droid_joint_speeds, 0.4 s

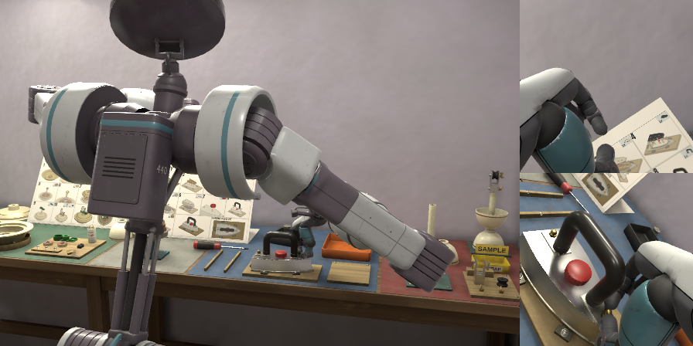R joints 51 48 -46 113 49 -62 10, 643 -158 61, 0 -2 -100, 78 62 -1, 0, tips 24 44 133, 27 73 135, 9 54 89. L joints 117 54 -101 106 37 -56 74, 849 245 343, 37 2 -93, -93 -4 -37, 5, tips 25 -40 134, 26 -77 136, 9 -54 92. Torso joints 507. Base. Camera -988 -625 677, 92 35 -20, 36 -93 0

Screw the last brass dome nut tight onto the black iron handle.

[-0.04, -0.02, 0.03, 0.03, -0.14, -0.07, 0.21, 1.00, 0.002, 0.003, -0.004, 0.002, -0.007, -0.004, 0.000, 0.000, -0.005, 0.00, 0.00, 0.00, 0.00, 0.00, 0.00, 0.00, 0.96, 0.000, 0.000, 0.000, 0.000, 0.000, 0.000, 0.000, 0.000, 0.000, 0.000, 0.000, 0.000, 0.000]
